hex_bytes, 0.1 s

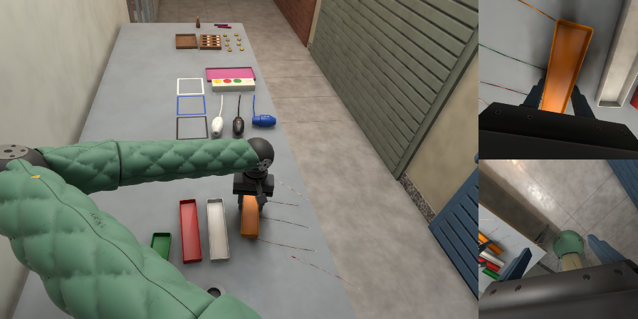R 543 380 407, 0 100 0, 89 0 -45, 110. L 70 729 570, 0 100 0, -100 0 5, 49. Camera 751, 3 69 73, 100 -5 0

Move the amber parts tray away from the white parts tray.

8008008008008008000007FC8057CD800800800964
